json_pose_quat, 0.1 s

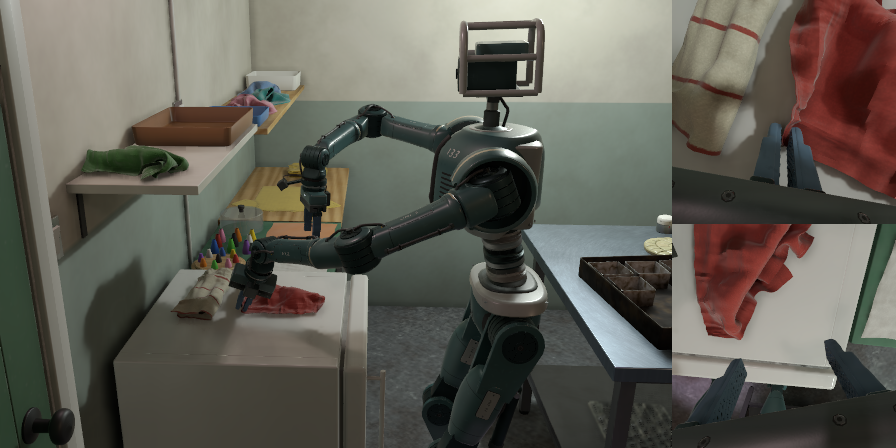R 475 -121 176, 5 1 -100, 34 -94 1, 80. L 642 38 25, 39 -31 -87, -92 -15 -36, 8. Base. Camera 291 1581 773, 6 -95 -32, -100 -7 0
{"right": {"position": [0.475, -0.121, 0.176], "rotation": [0.000, -0.984, -0.175, -0.027], "gripper": 0.080}, "left": {"position": [0.642, 0.038, 0.025], "rotation": [0.019, -0.711, 0.653, -0.258], "gripper": 0.008}, "base": [0.000, 0.000, 0.000]}

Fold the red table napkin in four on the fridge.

{"right": {"position": [0.486, -0.121, 0.161], "rotation": [-0.003, -0.969, -0.247, -0.025], "gripper": 0.072}, "left": {"gripper": 0.005}}
